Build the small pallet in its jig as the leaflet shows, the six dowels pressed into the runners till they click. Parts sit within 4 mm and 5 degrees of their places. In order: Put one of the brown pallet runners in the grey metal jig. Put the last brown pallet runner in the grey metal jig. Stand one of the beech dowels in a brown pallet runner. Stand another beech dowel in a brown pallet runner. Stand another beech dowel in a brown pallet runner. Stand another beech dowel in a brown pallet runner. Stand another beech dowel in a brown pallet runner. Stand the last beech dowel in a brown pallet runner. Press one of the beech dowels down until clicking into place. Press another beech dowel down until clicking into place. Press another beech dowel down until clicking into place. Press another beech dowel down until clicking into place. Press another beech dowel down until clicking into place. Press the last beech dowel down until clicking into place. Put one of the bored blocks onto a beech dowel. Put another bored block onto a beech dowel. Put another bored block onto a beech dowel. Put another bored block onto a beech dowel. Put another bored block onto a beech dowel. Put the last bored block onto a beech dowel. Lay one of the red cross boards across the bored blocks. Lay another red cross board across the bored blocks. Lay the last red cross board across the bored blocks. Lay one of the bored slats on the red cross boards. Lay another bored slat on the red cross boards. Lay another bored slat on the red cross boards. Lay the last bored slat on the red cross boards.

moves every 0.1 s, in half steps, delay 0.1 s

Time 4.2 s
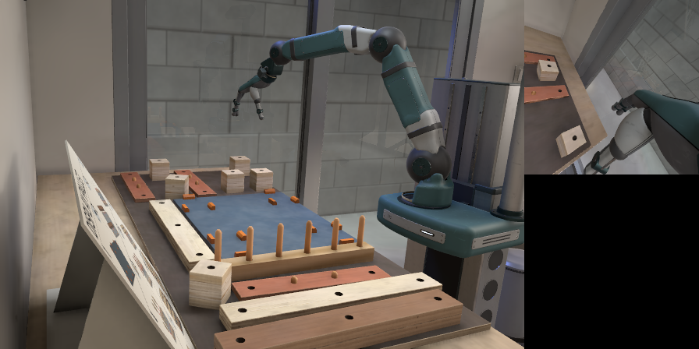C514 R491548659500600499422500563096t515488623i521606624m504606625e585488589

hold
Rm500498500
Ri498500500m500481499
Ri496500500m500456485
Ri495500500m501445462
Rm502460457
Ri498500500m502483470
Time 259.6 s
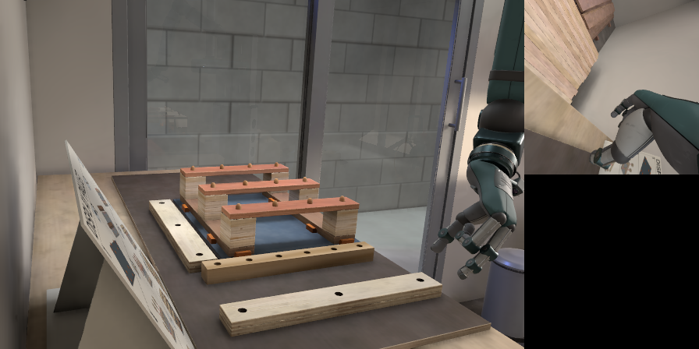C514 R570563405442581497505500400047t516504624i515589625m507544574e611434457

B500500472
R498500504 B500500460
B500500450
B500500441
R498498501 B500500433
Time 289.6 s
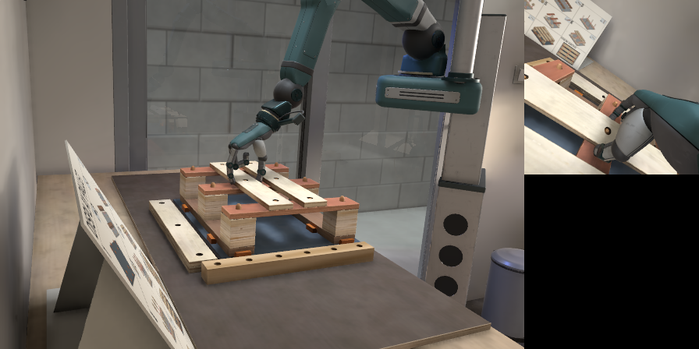C514 R495571531504599486405499467034t514513624i516580626m507545563e550440569

Rt500495500i500505500
Rt501491500i500509500m500500505
Rt501493500i500507500m500499507
Rt501496500m500499507
R500496500m500500506
R497476499
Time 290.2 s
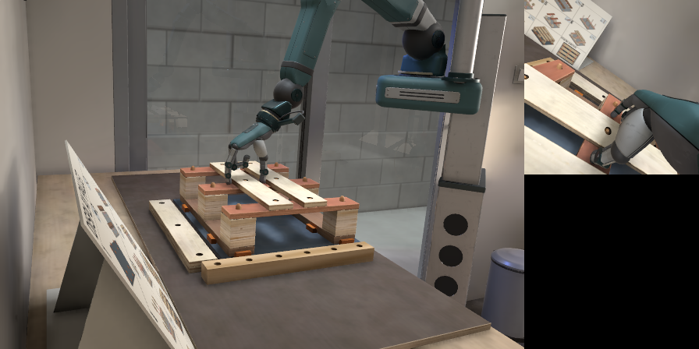C514 R495571531504599486405499467046t515504624i516589626m507543570e550440569

R490456495m500501503
R464454475502498499500
R433468456503496501500
R414486445504494500500
R407496440503494501500
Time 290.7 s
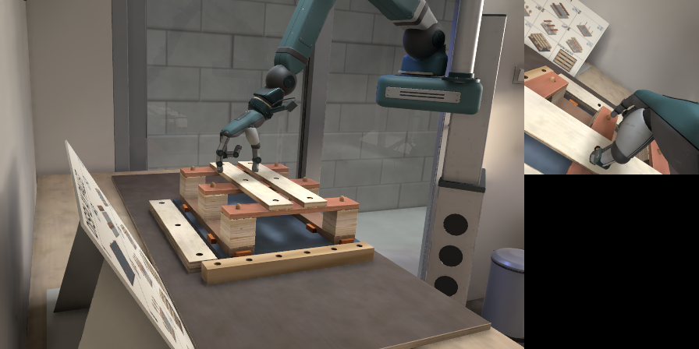C514 R488563526504599487406499466047t515504624i516589626m507544574e551437569

R406500438503494501500
R407506440502494503500
R415522446502496503500
R431538456501496502500
R457546472
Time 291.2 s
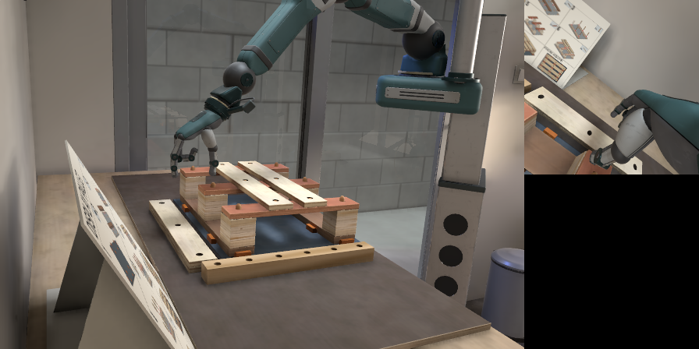C514 R464564511504599491408500461047t515504624i516589626m507544574e545455565

R482546490
R496530500
hold
hold
R500500500
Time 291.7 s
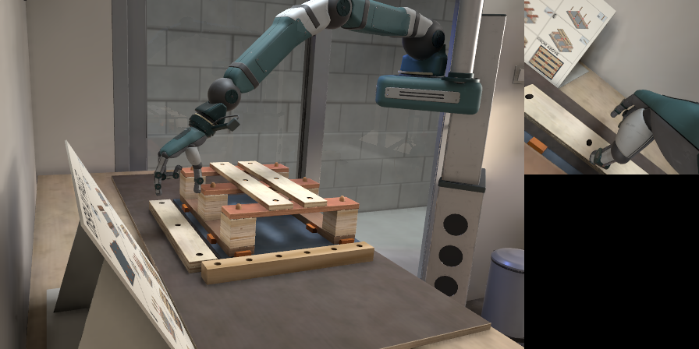C514 R458573507504600491408500461047t515504624i516589626m507544574e542468563

hold
R500504500
R500522500
R500544500
R500560500
R500566500
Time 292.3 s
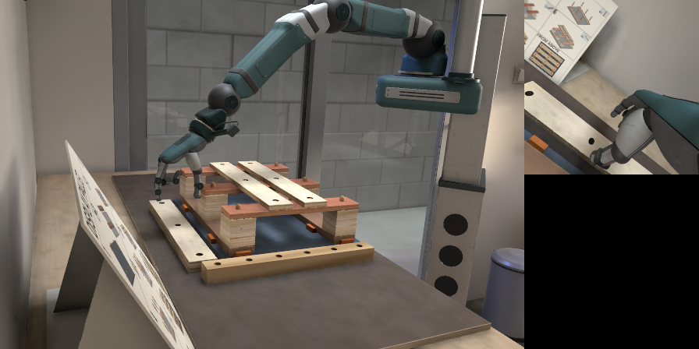C514 R458577507504600491408500461047t515504624i516589626m507544574e542472563

R500560500
R500550500
R501538502
R501528502
R500514500
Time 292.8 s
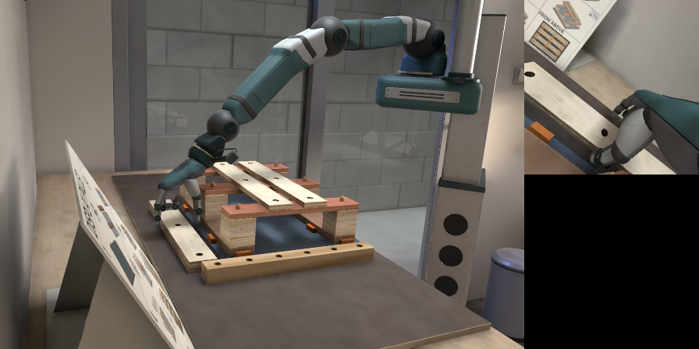C514 R458592507504600491408500461047t515504624i516589626m507544574e541486562

hold
hold
hold
Rt500505500i500496500
hold
Ri500496500
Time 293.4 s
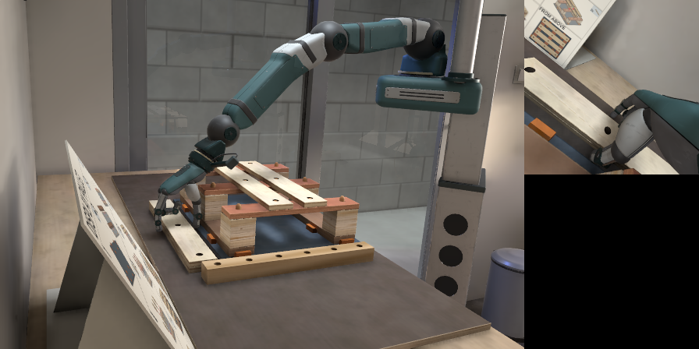C514 R458593507504600491408500461044t515506624i516587626m507544574e541488562

Rt500504500i500496500
Rt500504500i500496500
Rt500504500i500496500
Rt500504500i500496500
Rt500499500i500496500
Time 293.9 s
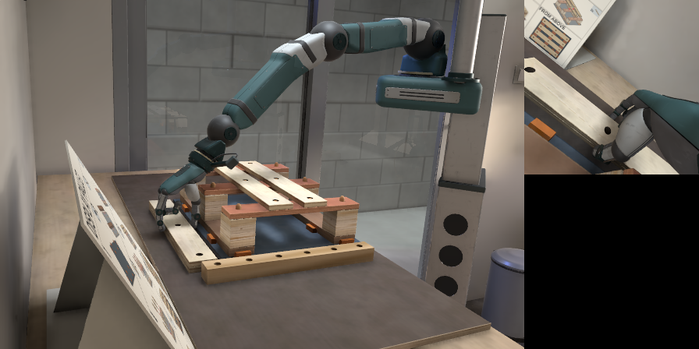C514 R458593507504600491408500461036t515512624i516581626m507544574e541488563

Ri500495500
Rt500502500i500498500
Rt500509499i500493499m500500498
Rt501514498i501489498m500500497
R500488500t501514499i501488498m500500497
R500466500t501515499i501486498m500500497
R500442500m500500497
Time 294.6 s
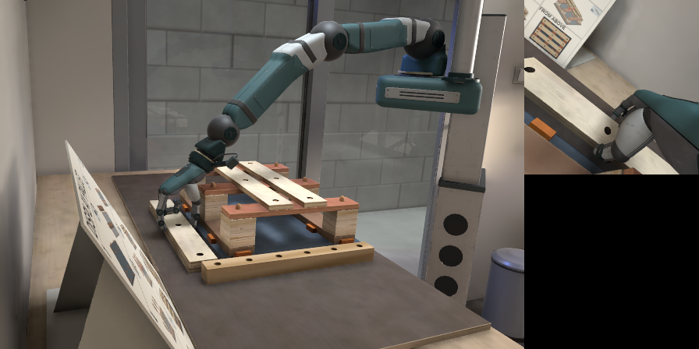C514 R458593507504600491408500461033t515513624i516578625m507544571e541487562

R501426502m500500497
R501420502t500514498m500500497
R500418500
R507418503m500500497
R518418510
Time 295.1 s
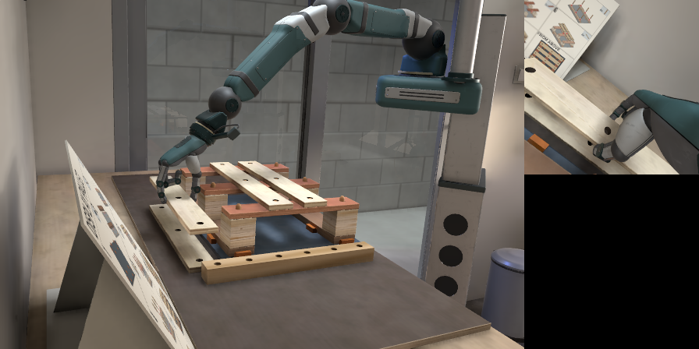C514 R458575507503599491408499461032t515513625i515578625m507544567e542470563

R542430523m500500497
R568452538
R588472547
R594488550m500501499
R595496552
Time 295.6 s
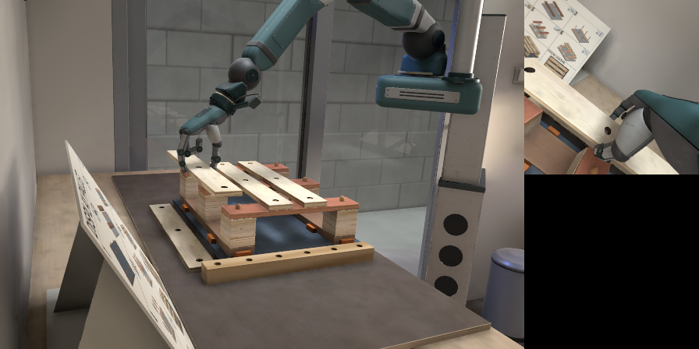C514 R471560514503599490408499461032t515513624i515578625m507544563e548446566

R595498552499500498500
R595498552
R597498551
R597500551501500497500
R597500551
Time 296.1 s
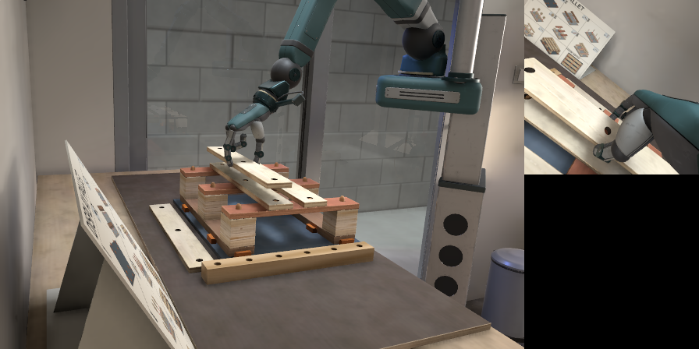C514 R495559527503599489408499461033t515513624i515578625m507545563e556431570

R595500552
R595498552499500498500
R593498548
R590500548
R575508541501500497500
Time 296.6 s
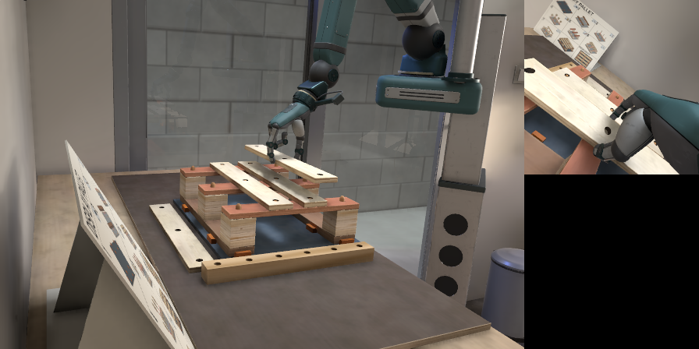C514 R520559541504599489408499461033t515513624i515578625m507545563e562422573

R550522528
R526526512
R509516504
hold
hold
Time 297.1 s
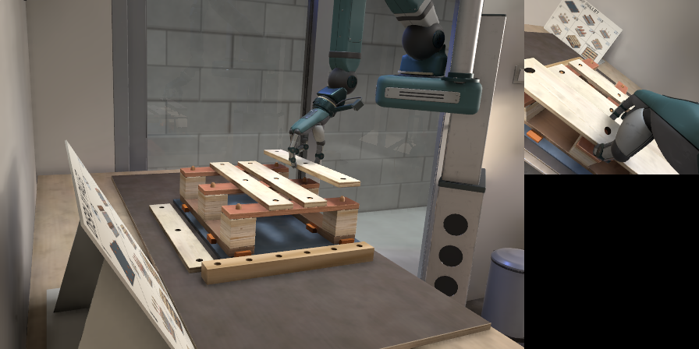C514 R531563547505599489408500461033t515513624i515578625m507545563e562423572

hold
R499516498501500497500
R501530497502500496500
R502532499
R500524500
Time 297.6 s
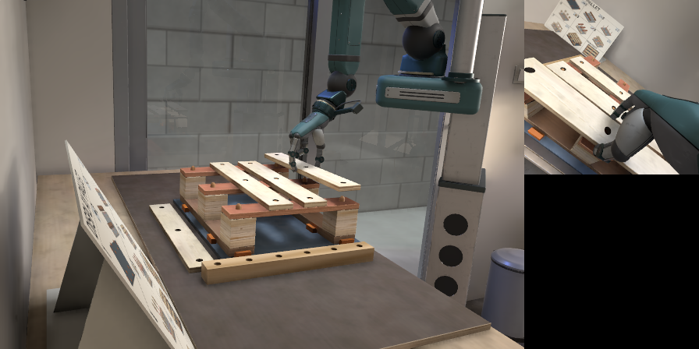C514 R532566547506599490408502461033t515513624i515578625m507545563e560426571

R501522502
R500520500
R500512500
hold
hold
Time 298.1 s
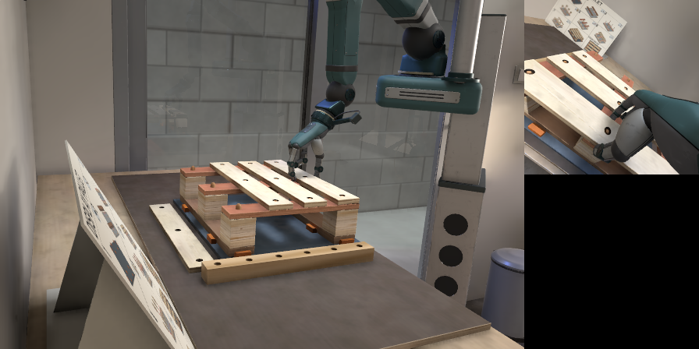C514 R532571546506599490408502461033t515513624i515578625m507545563e556431569

R502502499t501511499i501490499
Rt500504500i500496500
Rt500499500i500501500
R500502500t500497500i500503500
Rt500495500i500505500
Rt500494500i500509500m500499505
Rt500496500i500510500m500499506
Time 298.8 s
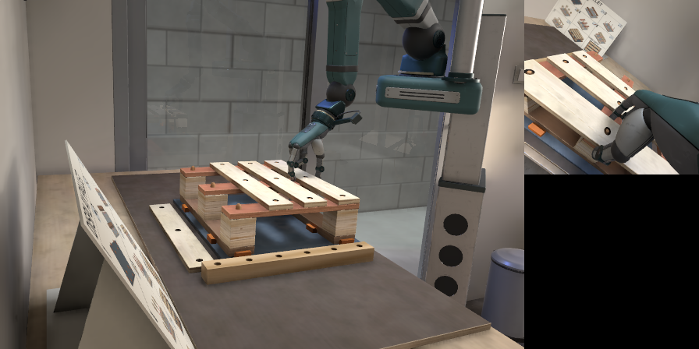C514 R532571547506599489408502461039t515509625i515580625m507545563e556431569

Rt500499500i500509500m500500506
R500498500m500500506
R500478500m500500505
R496458498i500499500
R474450485i500497500m500500502
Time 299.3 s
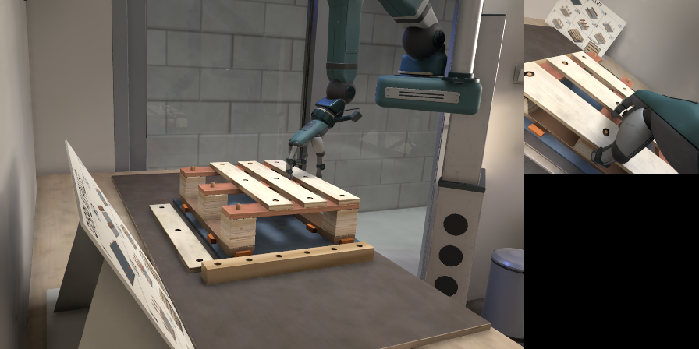C514 R532569546507599490408502461045t515506625i515590625m507544573e557430569

R447460471i500497500
R423478458i500498500
R410492452500502500500
R405498448
R403500449501500502500
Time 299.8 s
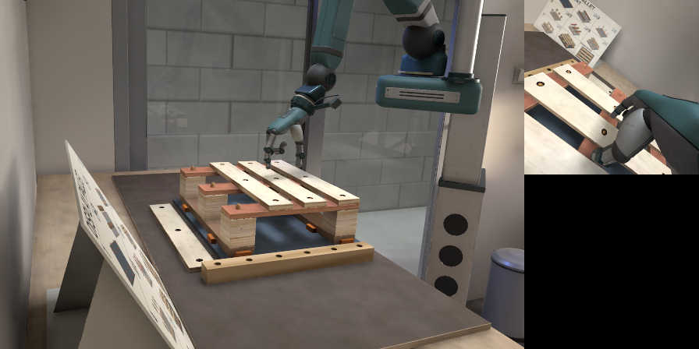C514 R515562537507599490408502461044t515507625i515587625m507544574e560425572

R403500449
R404500451499500503500
R406500450
R406502450499500503500
R406502450
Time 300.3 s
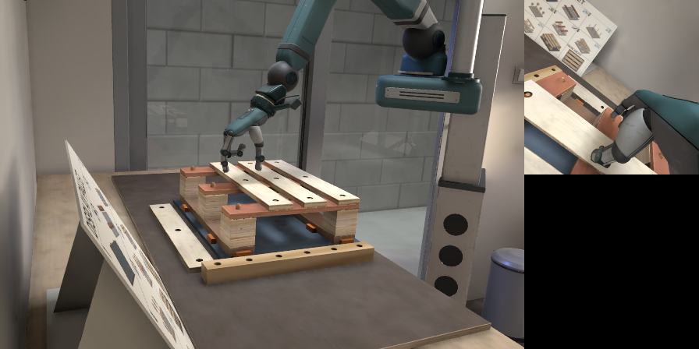C514 R490562524506599491408502461044t515507625i515587625m507544574e554435569

R403502449499500503500
R404504451
R407510452499498503500
R413524455
R427540461
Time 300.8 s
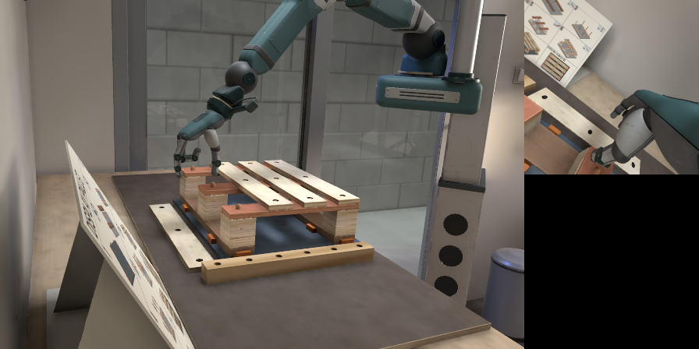C514 R465564511505599491408501461044t515507625i515587625m507544574e546452565

R456554478499500503500
R481560493
R497558499
R500556500
R500550500
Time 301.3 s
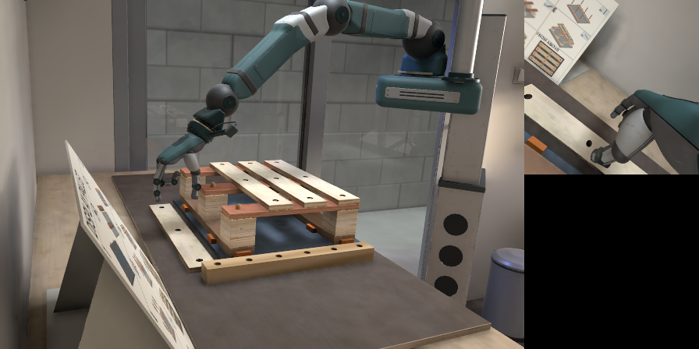C514 R457578507504600491408501460044t515507625i515587625m507544574e542473563

R500542500
R501524502
R501510502
hold
hold
R500520500
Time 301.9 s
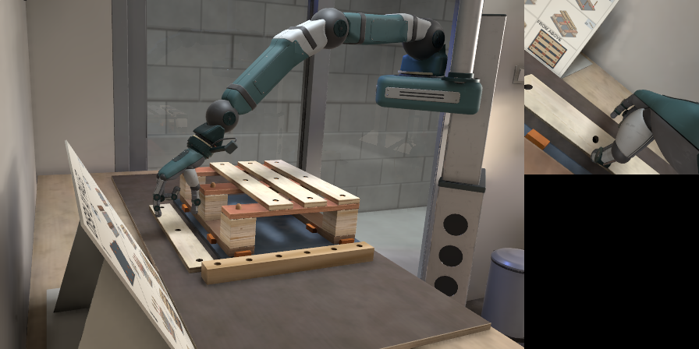C514 R457585507504600491408500461044t515507625i515587625m507544574e541481562

R500540500499500503500
R501548502
R500538500
R500530500
R500524500
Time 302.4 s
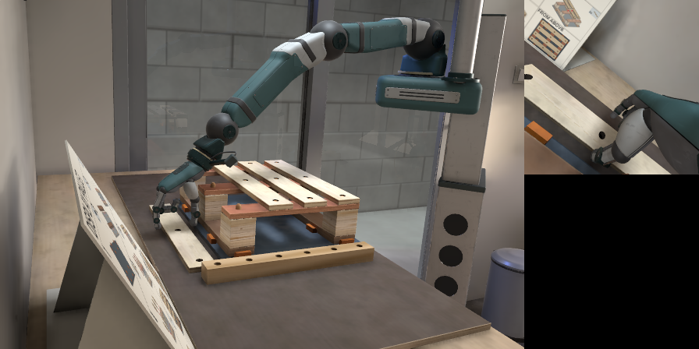C514 R457593507503600491408499460044t515507625i515587625m507544574e541489563

R500514500500500500500
hold
hold
Rt501504500i500495500
hold
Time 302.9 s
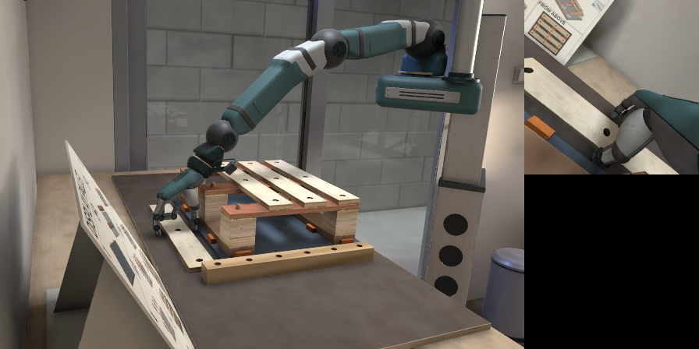C514 R457596507503600491408499460044t515507625i515587625m507544574e542493563

Rt500504500i500495500
Rt500499500i500495500
Ri500495500
Ri500495500
Ri500495500
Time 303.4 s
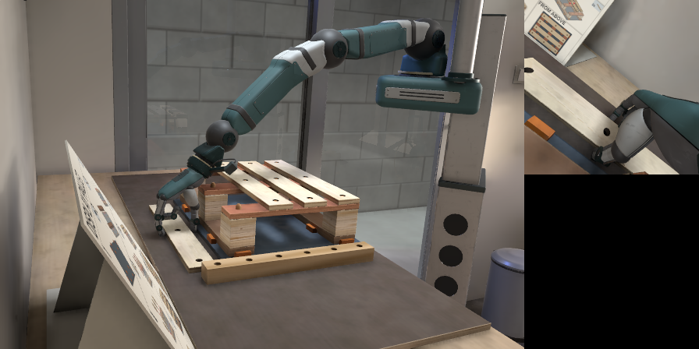C514 R457596506503600491408499460038t515508625i515578625m507544574e542493563

Ri500495500
Rt500502500i500498500
Rt501508500i501494499m500500498
Rt501513499i501490498m500500497
Rt500514499i501488498m500500497
R500496500t500515499i501486498m500500497
